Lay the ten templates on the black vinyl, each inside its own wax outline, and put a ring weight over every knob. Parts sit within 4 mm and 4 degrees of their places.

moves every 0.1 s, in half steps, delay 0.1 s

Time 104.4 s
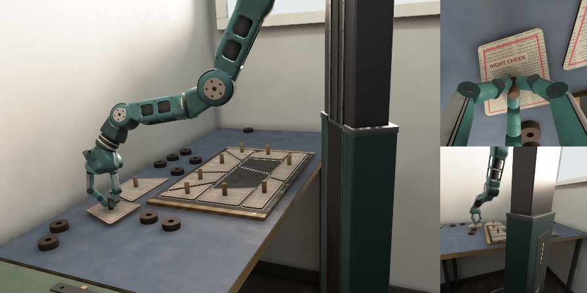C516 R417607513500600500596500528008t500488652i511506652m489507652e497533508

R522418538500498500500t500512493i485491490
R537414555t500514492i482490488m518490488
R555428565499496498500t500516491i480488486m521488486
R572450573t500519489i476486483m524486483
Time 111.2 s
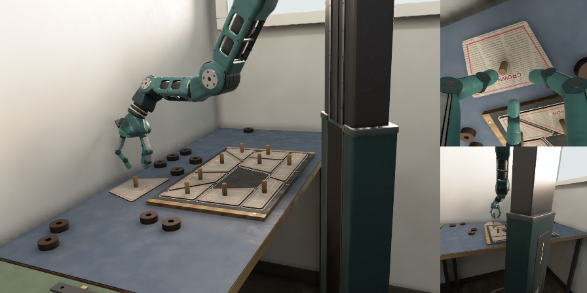C516 R428597560500600499596500529048t500468653i528516652m472516653e499529528

R489516490
hold
hold
R500500500
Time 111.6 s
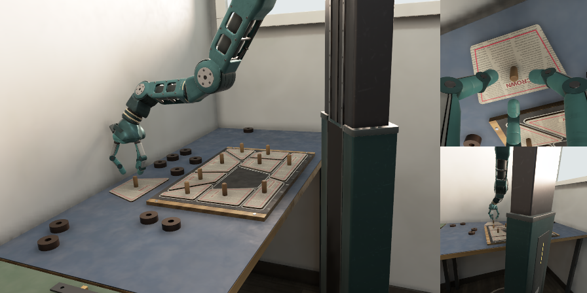C516 R425600559500600500596500528048t500468653i528516652m472516653e495528527

hold
hold
R501514502t500503500i498499500m503498500
R501530502t500509500i493496500m507496500
R501540502t500512500i490494500m511494500
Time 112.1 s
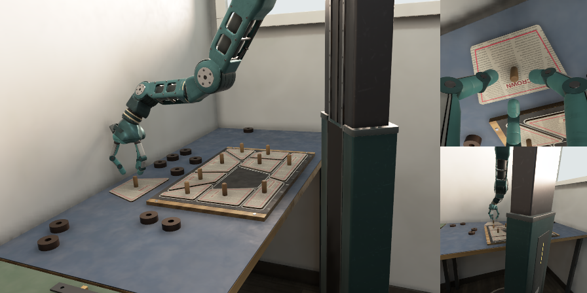C516 R425601559500600500596500528047t500468652i528516652m473516653e495527528

R499540503t500512500i490494500m511494500
R498530501t500512500i490494500m511494500
R500518500t500506500i490494500m507496500
Rt500505500i495497500m505497500
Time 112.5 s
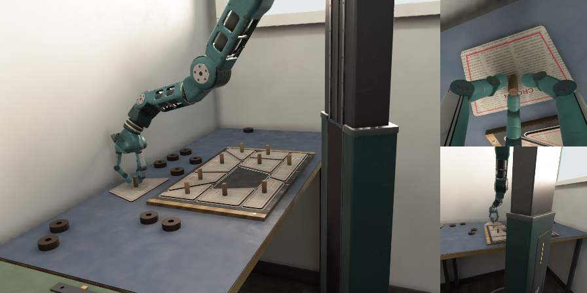C516 R425609559500600500596500528020t500483653i517510653m484509653e492525530

Rt500504500i495497500m504498500
R500498500t500509496i491495494m511494494
R500496500t500515491i481489487m520488486
R500486500498498501500t500516490i480489486m521488485
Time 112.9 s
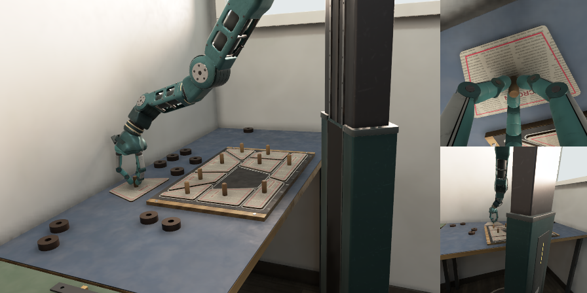C516 R425609559500600500596500528010t500487653i512507653m488507654e492525530

R503474501498494501500t500513493i484491489m518490488
R507454503494486501500t500513493i483490489m518490488
R512440504491476501500t500515492i481489487m520489486
R519432512490460499500t500516490i479488485m522488484
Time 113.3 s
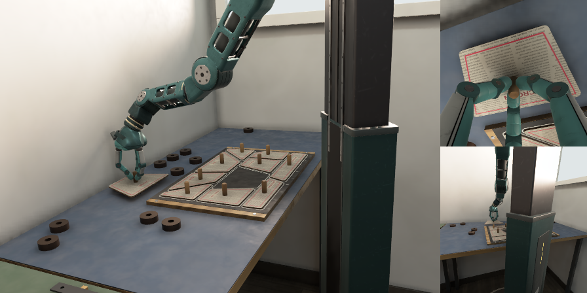C516 R426604559499600498595501532008t500488652i511506652m489506652e494526530

R529436520494448499500
R532448529499440498500t500517490
R536466532504436500500t500518490i477487484m524487483
R537480533507434500500t500520489i476486482m526486481
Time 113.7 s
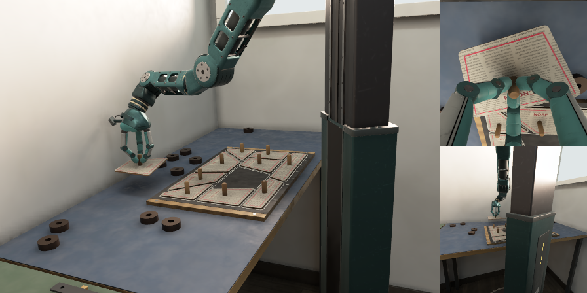C516 R430593562500600494582503557008t500488651i511506652m489506652e494524535

R538490535507432500500t500520488m526485480
R538496538509432499500
R537500540509434499500
R537502540507434500500
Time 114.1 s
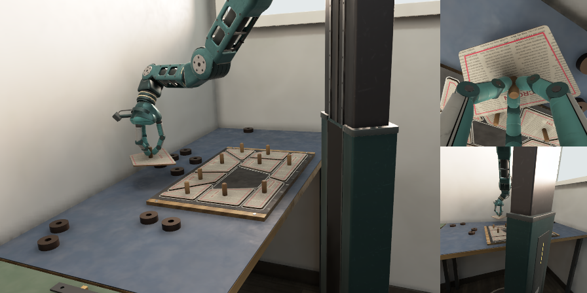C516 R438589569501600500547500588008t500488651i511506651m489506652e492520541

R537504540507432500500t500519489m525486481
R537506540507432500500
R535506542507434500500
R535504542506432499500
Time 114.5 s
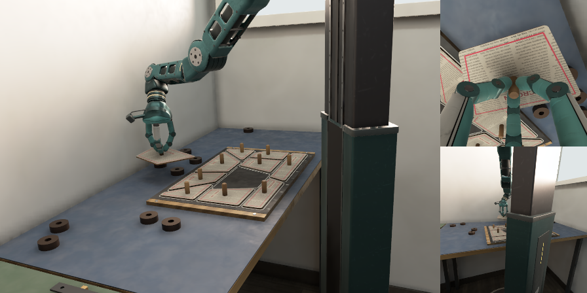C516 R446590579499600506495494600008t500488651i511506651m489506652e491514547

R535504542505432497500
R537502540505432497500
R539500539503434498500
R539500537503432498500
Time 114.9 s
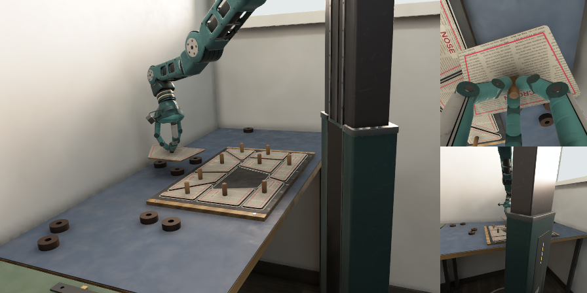C516 R454591588496600509450490586008t500488651i511506651m489506652e489509552

R540500534502432496500
R544502529501432494500
R549502526503434493500
R556504514504432495500
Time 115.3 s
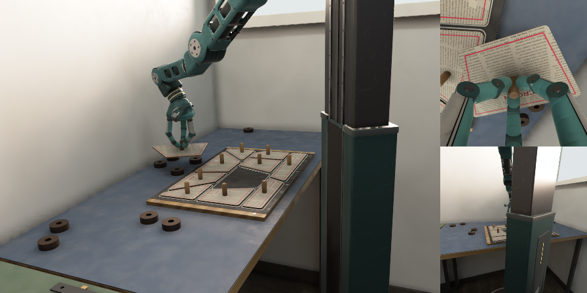C516 R461591594494600508419491558008t500488651i511506651m489506652e491510552

R564502500502434496500
R577502480501436497500
R584500461501442497500
R587500439501452494500
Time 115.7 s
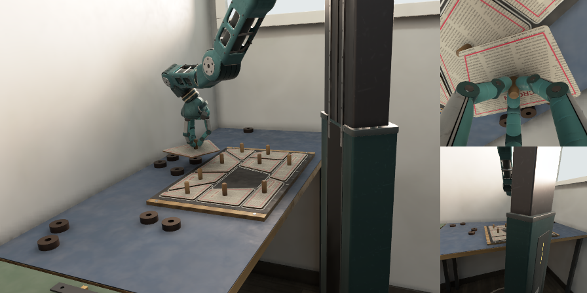C516 R473592596494600506401493515008t500488651i511506651m489506652e502524542

R586498427501460494500
R581498419500468496500
R579500415497474495500
R574504411496482493500i477487483m526487481
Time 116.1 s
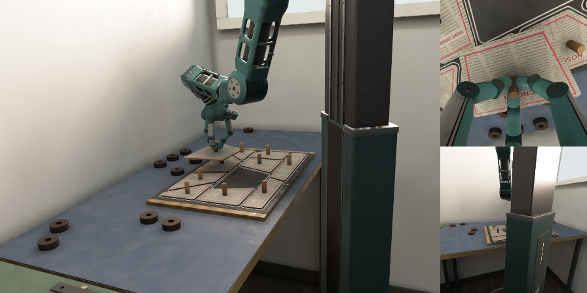C516 R493592581495600504402496479008t500488651i511506651m489506652e518537522

R569512410496486493500m526487481
R557530417495490496500m526487481
R545546429495494496500m526487481
R530548450m526487481
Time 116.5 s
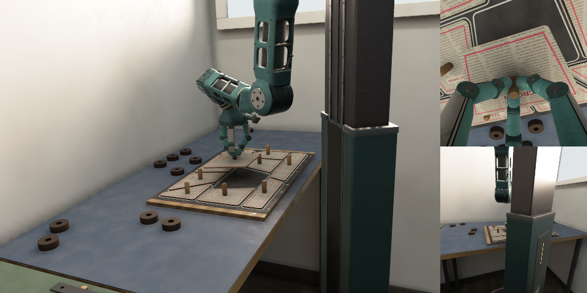C516 R508595563498600501405499469008t500488651i511506651m489506652e531541505

R517538471m526487481
R507520489m526487481
Rm526487481
R500500500m526487481
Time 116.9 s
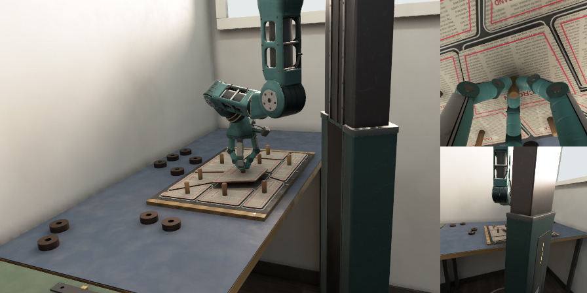C516 R512602556500600500405499468008t500488651i511506651m489506652e536541498

Rm526487481
R500500500m526487481
R502510499m526487481
R502520499m526487481
R502520499m526487481
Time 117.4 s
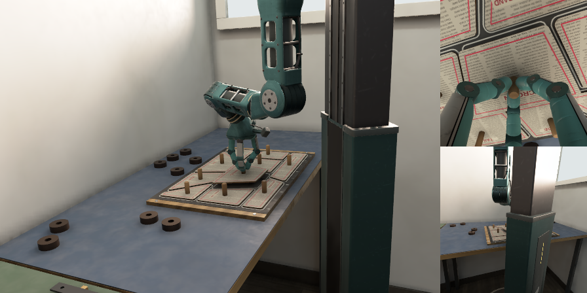C516 R512603556500600500405499468008t500488651i511506651m489506652e536541498

R500514500m526487481
Rm526487481
R500502500m526487481
Rm526487481
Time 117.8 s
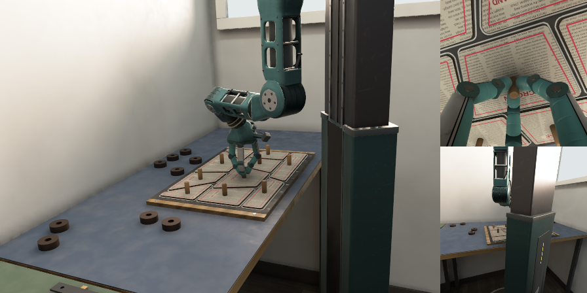C516 R513606556500600499405500468008t500488651i511506651m489506652e536541498

Rm526487480
R500500500t500516491i481489487m522489485
R500502500t500506497i492496496m509496495
Rt500499500i501500500m499500500
R500502500t500499500
Rt500498500i501501500m499501500
Rt500498500i502501500m499501500
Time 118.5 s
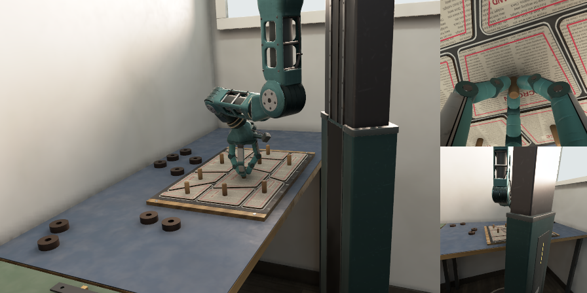C516 R513607556500600500405500468012t500486652i512507652m488507652e536541499

Rt500495500i504502500m495503500
R500488500t500489500i510506500m490506500
R497474499t500484500i514508500m486508500
R493458497502498499500t500482500i516509500m484509500
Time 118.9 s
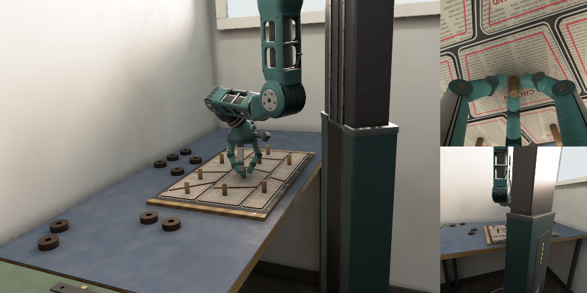C516 R513606556500600499405499468022t500481652i516509652m483510652e536541498

R485448495502492499500t500485500i513508500m487508500
R465452486503482501500
R444464478501474502500
R424482465501468502500
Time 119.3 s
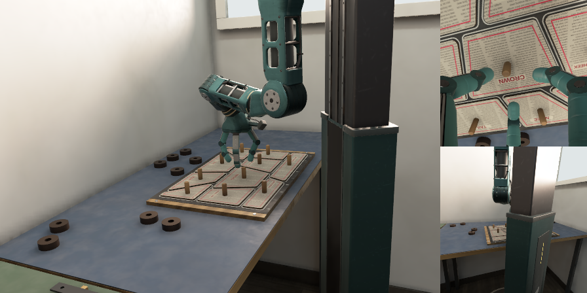C516 R508596554500600501408500460061t500461652i533519652m467519652e537541498

R409496460499464503500
R401506451498462504500
R400508449498464504500
R401508444499464506500
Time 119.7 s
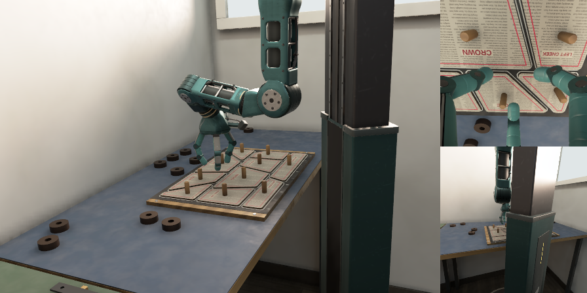C516 R492595547498600501419499441063t500460652i534520652m466520652e535541501

R403506443499466506500
R405502439499468503500
R406498436499470503500
R408496432499470503500
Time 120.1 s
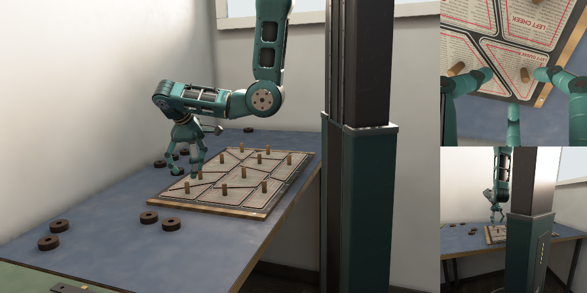C516 R469596533496600500438498422063t500460652i534520652m466520652e526541504

R413494429499472503500
R417494424499474503500
R426498419498476501500
R441508417499482498500
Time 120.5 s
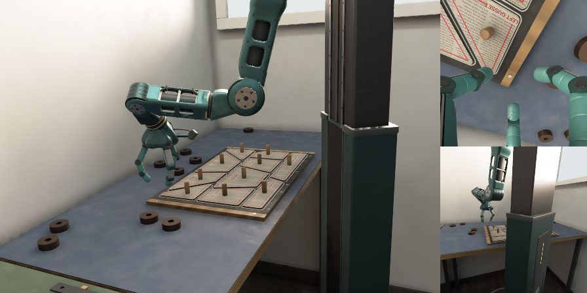C516 R452595518495600500454498411063t500460652i534520652m466520652e514539502

R459520415501488497500
R483538423501492494500
R499552434501496494500
R508550453500498496500
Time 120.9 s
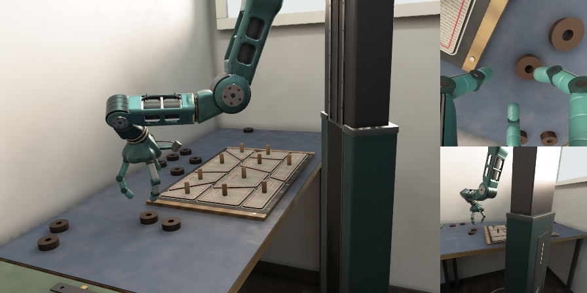C516 R445601502499600501462500407063t500460652i534520652m466520652e504536497

R507536470
R504518488499500498500
hold
R500500500
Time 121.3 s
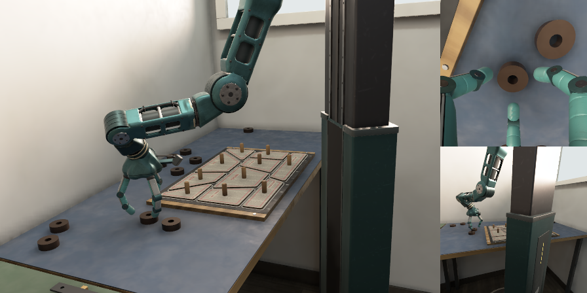C516 R446607496500600501463501407063t500460652i534520652m466520652e502535494

hold
hold
R500504500
R501508502
R501512502498500501500
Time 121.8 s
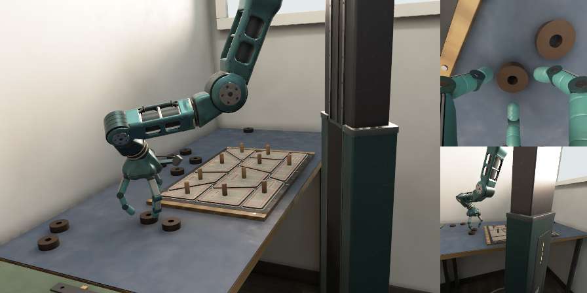C516 R446608496500600501462501407063t500460652i534520652m466520652e502535494

R501512502
R503512501
R503512501
R500512500
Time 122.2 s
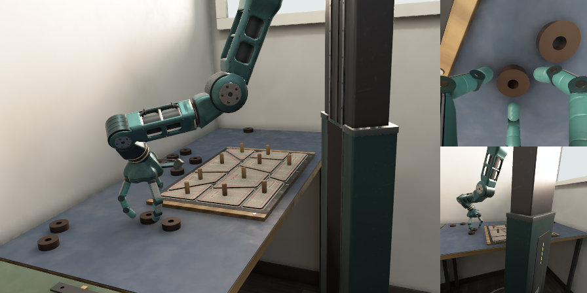C516 R446610496500600500462500407063t500460652i534520652m466520652e502535494

R500512500
R500512500
R500512500
R497510499
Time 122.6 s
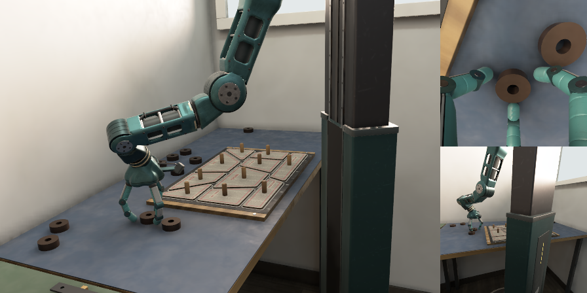C516 R447613497500600500462500407063t500460652i534520652m466520652e501534494

R500512500
R502512499i500500501
R500500500t500500501m499501501
hold
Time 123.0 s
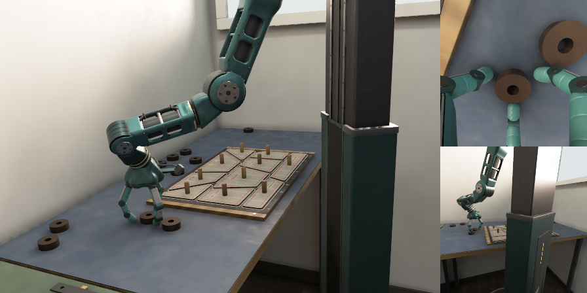C516 R446613496499600500462500407062t500460652i534520652m467519652e500534494

Ri501501501
hold
hold
hold
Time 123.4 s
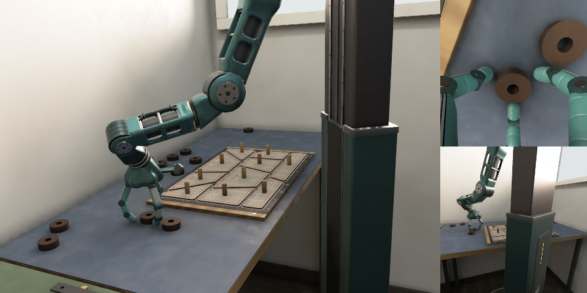C516 R446613496500600500463500407063t500460653i534520653m466520653e501534494

R503500501t500505500i496498500m504498500
R504498500t500506500m505497500
Rt500506500i495497500
Rt500506500i495497500m505497500
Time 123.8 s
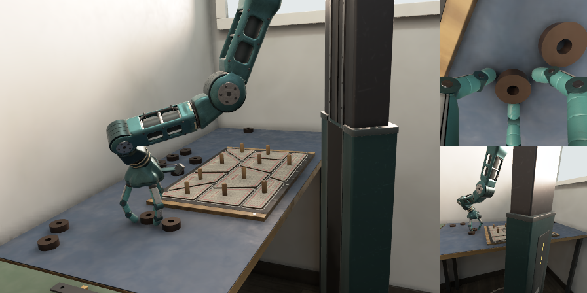C516 R447613496500600500462500407055t500465653i531518653m469518653e501534494

Rt500506500i495497500m505497500
Rt500506500i495497500m505497500
Rt500501500i495497500m501500500
Ri495497500
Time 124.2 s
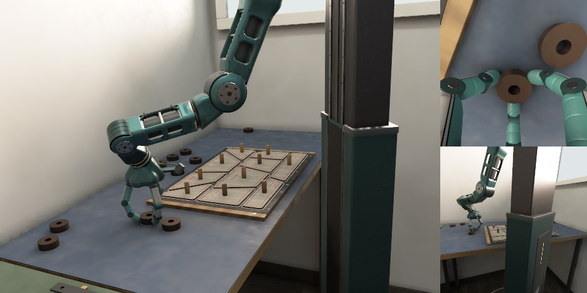C516 R447613496500600500462500407044t500470653i526515653m473516653e501534494

Rt500512496i488493495m514492495
Rt500523490i476486487m527484486
Rt500530485i467481478m536479477
Rt500523489i474485484m528483484
R498496501t500520491i476486487m525485487
R498490501m524486487
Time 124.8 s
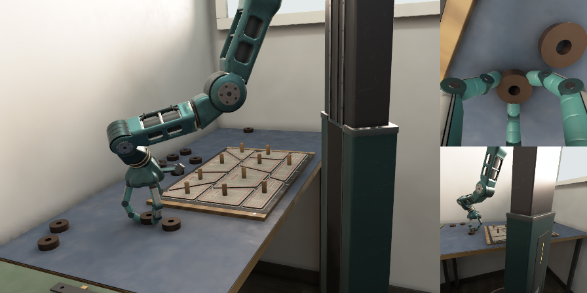C516 R447613496500600500462500407039t500473652i524514652m475514652e501534494

R499480503t500521491i475485486m526485486
R498468508t500524489i472484483m529483483
R498444523499498503500t500526487i469482480m532481480
R497426537498496504500t500528487i467481479m533480479
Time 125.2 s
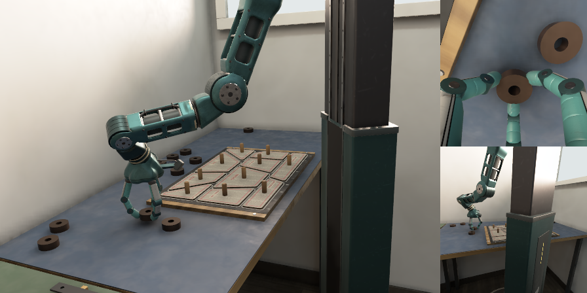C516 R446609497500600500463500407039t500473652i524514652m475514652e502535495

R505426553499496506500
R516442563499500506500
R537462574499504503500
R557478580500508500500
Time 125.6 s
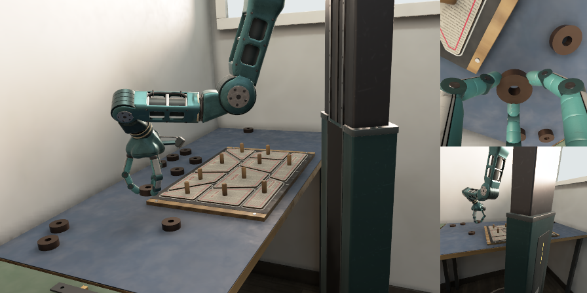C516 R447596507496600498464497407039t500473652i524514652m475514652e509537499

R573490579500512500500
R582494574502514499500
R587498571501516497500
R590498569500518496500
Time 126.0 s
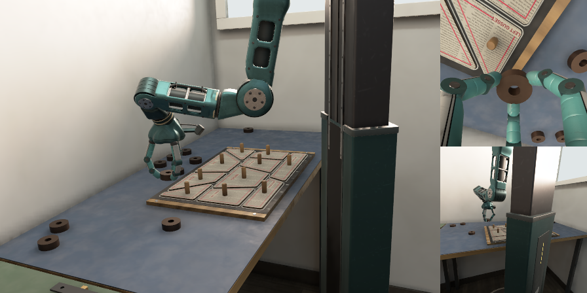C516 R459593521496600498459496409039t500473652i524514652m475514652e521540503

R591498566501518497500
R591498563502518496500
R593498562502518496500
R594498559502520496500
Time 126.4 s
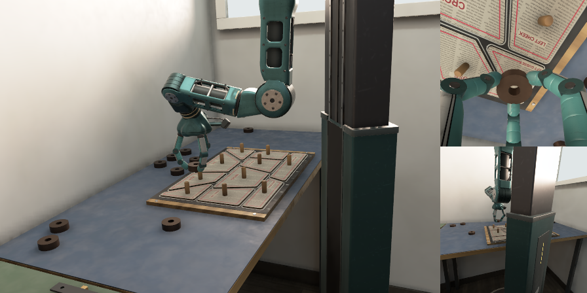C516 R480592537498600498446497416039t500473652i524514652m475514652e534541502

R597498557503520498500
R596502556503520498500
R591510551502518496500
R581518543502516496500
